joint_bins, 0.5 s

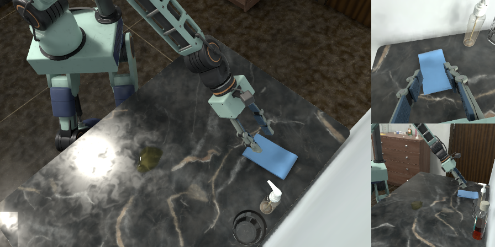R joints -58 37 6 103 -101 9 -75, 368 591 84, 40 54 -74, 81 -59 1, 52. Torso joints 243. Camera 725 428 849, -47 -5 -88, 0 100 -5

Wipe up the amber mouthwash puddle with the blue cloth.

136 162 139 101 100 136 147 96 128
